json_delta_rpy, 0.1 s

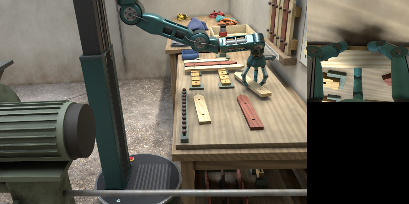R 669 64 818, 0 0 -100, -25 -97 0, 55, tips 0 -32 151, 26 15 152, -40 23 153. Base. Camera 347 -1400 1401, -13 90 -42, 99 11 -9

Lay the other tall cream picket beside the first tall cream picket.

{"arm": {"position": {"x": -0.1, "y": 0.1, "z": 0.6}, "grip": 0.28}}
